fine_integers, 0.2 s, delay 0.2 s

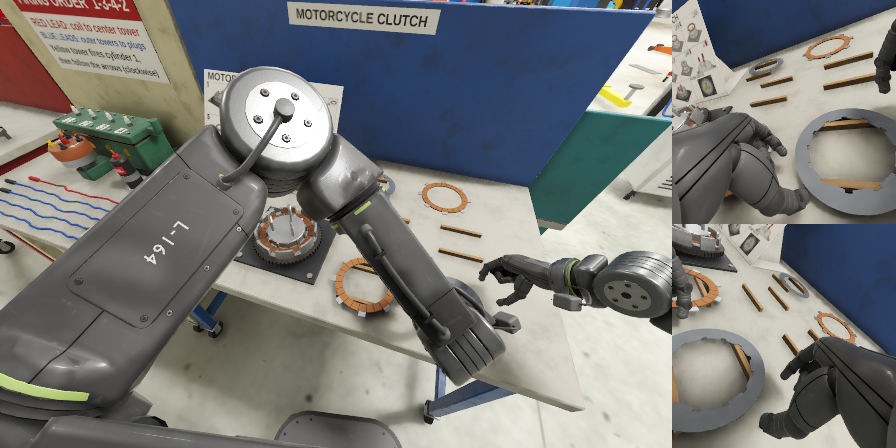R 402 -281 43, -10 24 -97, 93 36 0, 27, tips 13 12 104, 13 67 105, 5 37 62, -8 34 56, -18 33 50. L 347 -141 42, 10 -24 -97, -93 -36 0, 27, tips 13 -12 104, 13 -66 105, 5 -37 62, -8 -34 56, -18 -33 50. Base. Camera 131 5 508, 66 7 -75, 10 -99 0
40181,-28145,4282,-16504,-24051,-2142,2693,1268,1201,10431,1317,6656,10524,503,3653,6229,-832,3376,5579,-1790,3292,5038,34739,-14073,4157,24551,-16891,3241,2695,1329,-1181,10392,1252,-6620,10498,518,-3651,6234,-827,-3390,5554,-1829,-3296,5042,0,0,0

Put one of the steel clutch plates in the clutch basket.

40238,-27922,4310,-16535,-24045,-2142,2691,1254,1212,10431,1357,6592,10525,582,3652,6242,-838,3304,5575,-1753,3217,5045,34774,-13904,4146,24546,-16891,3241,2718,1328,-1195,10392,1247,-6596,10499,516,-3652,6243,-830,-3390,5559,-1814,-3297,5051,4,23,1
